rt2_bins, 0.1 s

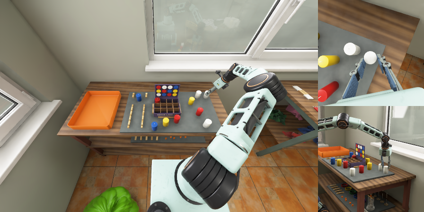R 662 -304 87, 25 19 -95, 59 -81 0, 43. Base. Head 0 52. Camera -5 135 736, 62 0 -78, 0 -100 0

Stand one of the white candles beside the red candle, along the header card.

0 128 128 143 128 128 128 183 128 128 128 128 128
